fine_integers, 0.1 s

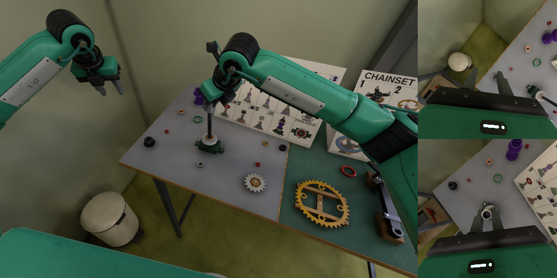R 599 112 206, 30 36 -88, 77 -63 0, 19. L 588 438 222, 32 11 -94, 34 -94 0, 44. Base. Camera 134 18 559, 67 14 -73, 20 -98 0
59877,11193,20597,-25889,-12280,-6434,1905,58818,43760,22156,-29932,-5168,-5317,4405,0,0,0

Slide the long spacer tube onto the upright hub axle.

59840,11213,20367,-25897,-12286,-6425,7,58820,43774,22147,-29929,-5169,-5314,4405,-1,12,1
